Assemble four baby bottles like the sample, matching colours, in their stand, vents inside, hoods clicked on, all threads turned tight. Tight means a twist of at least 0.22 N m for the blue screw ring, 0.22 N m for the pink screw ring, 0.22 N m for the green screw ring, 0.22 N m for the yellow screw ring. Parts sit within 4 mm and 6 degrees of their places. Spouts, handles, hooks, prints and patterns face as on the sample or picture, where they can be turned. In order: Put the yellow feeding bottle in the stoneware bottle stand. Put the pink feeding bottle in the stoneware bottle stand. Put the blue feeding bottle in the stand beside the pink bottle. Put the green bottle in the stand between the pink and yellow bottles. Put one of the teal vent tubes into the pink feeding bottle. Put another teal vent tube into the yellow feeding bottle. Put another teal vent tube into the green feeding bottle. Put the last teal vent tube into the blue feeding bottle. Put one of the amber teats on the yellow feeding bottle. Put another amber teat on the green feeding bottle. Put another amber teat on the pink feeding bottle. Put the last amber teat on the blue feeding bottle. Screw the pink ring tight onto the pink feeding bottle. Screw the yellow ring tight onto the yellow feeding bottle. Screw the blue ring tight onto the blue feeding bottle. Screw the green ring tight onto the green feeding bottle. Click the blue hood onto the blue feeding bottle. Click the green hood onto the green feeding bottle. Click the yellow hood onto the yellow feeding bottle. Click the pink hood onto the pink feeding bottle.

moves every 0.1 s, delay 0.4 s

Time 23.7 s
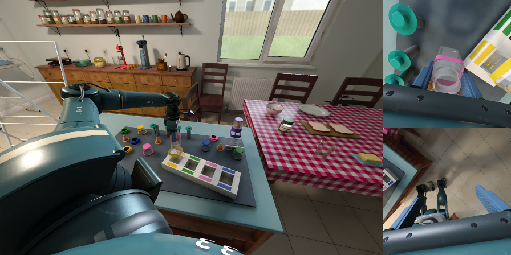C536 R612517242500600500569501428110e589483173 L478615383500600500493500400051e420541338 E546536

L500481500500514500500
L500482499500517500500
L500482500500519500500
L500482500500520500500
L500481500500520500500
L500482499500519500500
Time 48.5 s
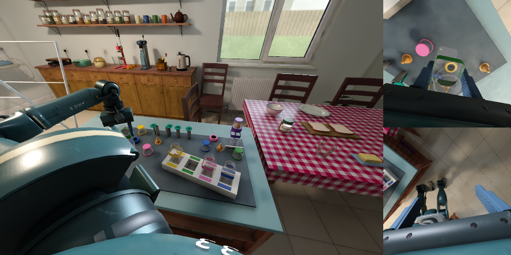C536 R612518242500600500569500428110e589483173 L427595363498600500408499460051e390548299 E546536

L551480487500489500500
L551480487499489500500
L551481488500488499500
L551484487500488499500
L552491487500488500500
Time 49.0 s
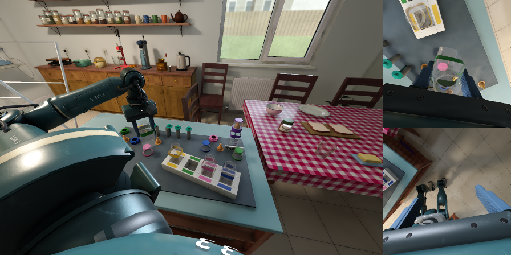C536 R612518242500600500569500428110e589484173 L457583355499600500420499440051e398546317 E546536

L552501487500488500500
L546518489500488499500
L537534491500488499500
L524547495500488499500
L513552498500489499500
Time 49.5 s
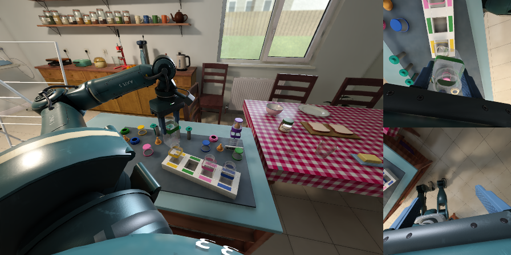C536 R612518242500600500569500428110e589484173 L485576348498600500435499424051e417540336 E546536

L504547499500491499500
L500536500500492500500
L499520500
L500507500
hold
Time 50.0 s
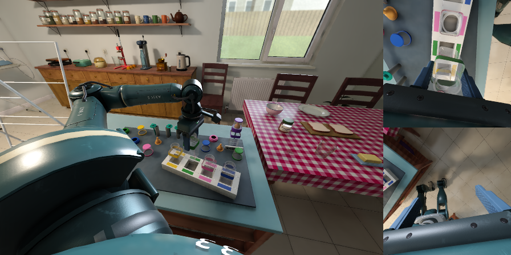C536 R612518242500600500569500428110e589484173 L500597344499600499452499412051e425543341 E546536

hold
L499502502500500499500
L499505503500499499500
L499508501500499499500
L499511500
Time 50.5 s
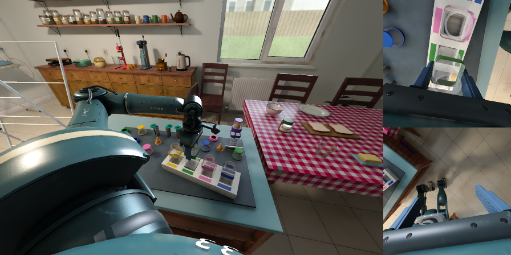C536 R612518242500600500569501428110e589484173 L500604344499600499457499410051e425544341 E546536

L500515500
L500517501
L500515500
L500511500
hold
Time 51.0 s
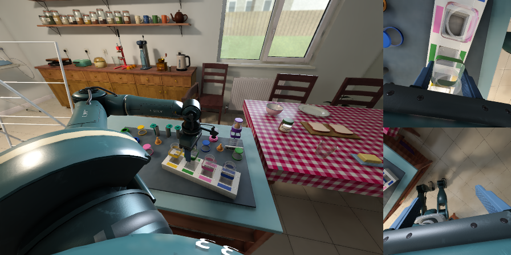C536 R612518242500600501569501428110e589484173 L499609345500600499457499409051e424545341 E546536

L500502500
hold
hold
L500501500500500500510
hold
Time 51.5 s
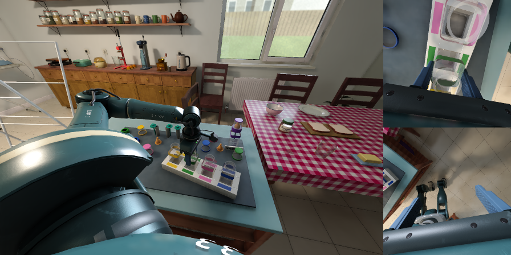C536 R612518242500600501569501428110e589484173 L499614345500600499457499410051e425546341 E546536

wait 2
L500491500
L500477500
L500463501500502500500
L499454503500504500500
L496457511500505500472
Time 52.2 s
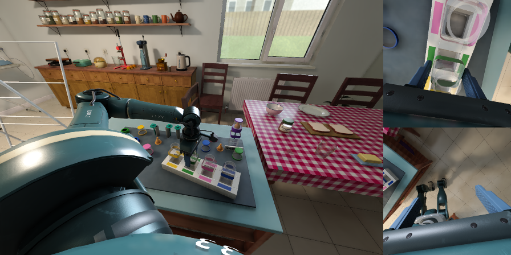C536 R612518242500600500569501428110e589484173 L499614345500600499457499410061e425546341 E546536

L491471522500506500500
L487488534500507501500
L484503545500507501500
L483511551500508500500
L482514553500508500500
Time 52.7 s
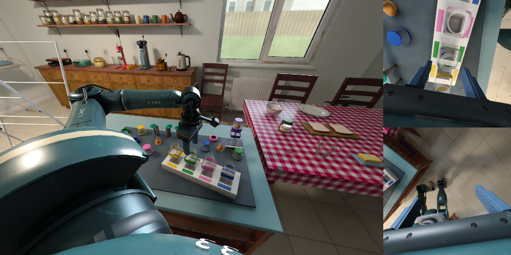C536 R612518242500600501569501428110e589484173 L499596347501600500453500412057e423543340 E546536

L482514552501508500500
Re500501500 L482514552501508500500e508499505
L482514552501508500500
L483514553501508500500
L484516547501508500500
